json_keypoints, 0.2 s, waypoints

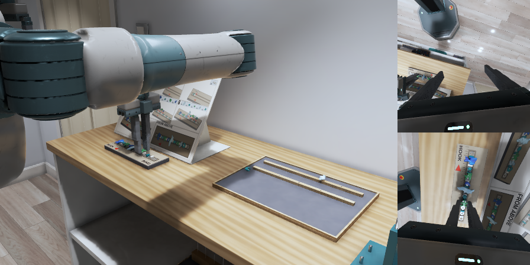R 588 -80 38, 0 0 -100, 91 -41 0, 21. L 502 286 303, 0 0 -100, 0 100 0, 128. Base. Camera -302 -592 456, 88 32 -34, 34 -94 -1
{"right": {"points": [588.5, -80.8, 158.4, 569.5, -71.9, 38.5, 607.2, -88.9, 38.4]}, "left": {"points": [502.5, 286.4, 422.6, 502.3, 360.4, 302.6, 502.3, 212.4, 302.6]}, "base": [0.0, 0.0, 0.000]}

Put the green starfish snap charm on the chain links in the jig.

{"right": {"points": [588.5, -80.3, 157.5, 565.1, -69.4, 37.6, 611.8, -90.5, 37.5]}, "left": {"points": [502.9, 286.3, 422.3, 502.7, 360.5, 302.4, 502.7, 212.5, 302.3]}, "base": [0.1, 0.0, 0.000]}
